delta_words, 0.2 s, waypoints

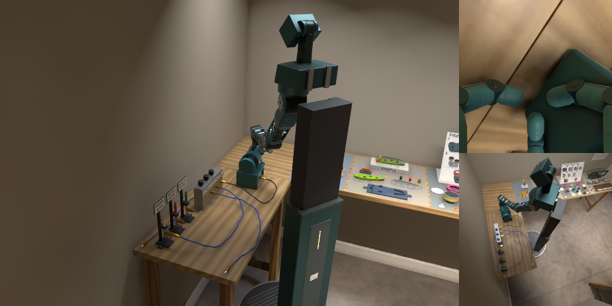R 154 1053 1993, -12 93 -34, -29 -36 -89, 26, tips 0 -23 137, 19 11 137, -16 9 135. Base. Camera 1930, 0 43 90, 100 -1 0

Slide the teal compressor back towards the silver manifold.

R left 8 down 2 near 30 ccw 3 open 5t500499500i500500500m494503503 B500500500
